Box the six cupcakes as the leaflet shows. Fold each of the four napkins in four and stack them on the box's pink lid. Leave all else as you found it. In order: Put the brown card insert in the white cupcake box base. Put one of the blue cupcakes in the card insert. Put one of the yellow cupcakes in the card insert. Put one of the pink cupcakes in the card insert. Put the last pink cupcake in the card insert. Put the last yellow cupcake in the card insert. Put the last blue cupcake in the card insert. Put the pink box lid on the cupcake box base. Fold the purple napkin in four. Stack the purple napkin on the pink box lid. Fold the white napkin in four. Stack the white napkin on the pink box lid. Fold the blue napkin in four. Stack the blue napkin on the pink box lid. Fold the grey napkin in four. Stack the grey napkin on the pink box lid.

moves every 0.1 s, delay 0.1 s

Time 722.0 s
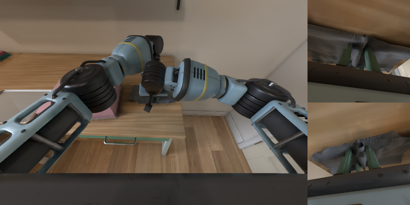C552 R500603334501593538400500501032e574559297 L498602350499597476600501499031e461547297 E500552

R500503500500500501494 L500503501500500499495
hold
hold
hold
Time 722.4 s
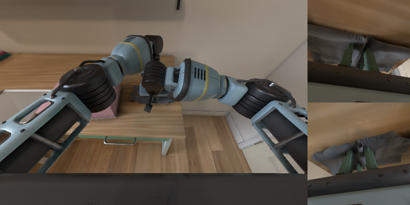C552 R500603334500592538400500501026e575559297 L498602350499597476600500499026e460547297 E500552

R500504501500500500495 L501504500500500500494
hold
R499503500 L500503500
hold
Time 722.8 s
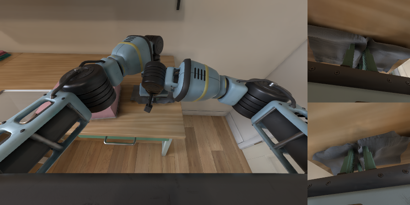C552 R500603334501592538400500501021e575559297 L498602350499597477600501499020e460547297 E500552

R499503500499500500493 L500504500499500500494
hold
R500503501
L500503500
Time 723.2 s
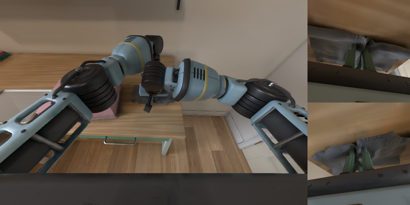C552 R499603334501593538400500501014e574559297 L498602350499597476600501499015e461547296 E500552

R500504500500500501496 L500503500500500500495
hold
R500503500
L500504500
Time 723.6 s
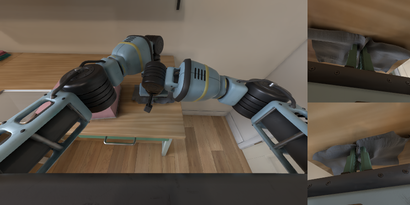C552 R500603334500592538400499501011e575559297 L498602350499597476600501499010e460547297 E500552

R500503500499500500496 L500504500500500499497
R500504500
R500504501499500500504 L499503501
hold
